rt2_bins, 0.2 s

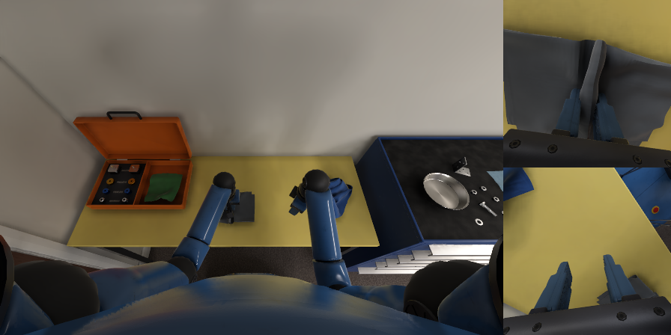R 411 -174 118, 5 8 -100, -84 54 0, 46. L 453 96 14, 0 0 -100, 0 100 0, 22. Base. Head 0 57. Camera 99 0 887, 54 0 -84, 0 -100 0

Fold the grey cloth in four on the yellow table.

0 128 128 128 128 128 128 130 128 128 128 128 128 128 197 128 128 128 128 128
